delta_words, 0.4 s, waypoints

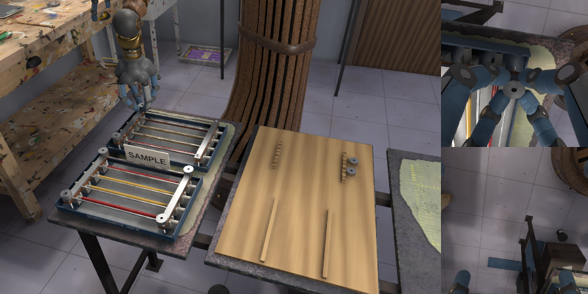R -420 493 1440, 0 100 0, 63 0 -77, 195, tips 0 -110 179, 109 0 179, 0 109 179, -109 0 179. L -276 662 1001, 1 100 0, -60 1 80, 22, tips 0 20 178, 21 0 179, 0 -21 178, -20 -1 178. Camera 730, 0 65 76, 100 1 0

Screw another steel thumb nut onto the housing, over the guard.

R right 0 tipaway 0 L right 0 cw 46 close 14t500490495i482498490m500516491r517501491
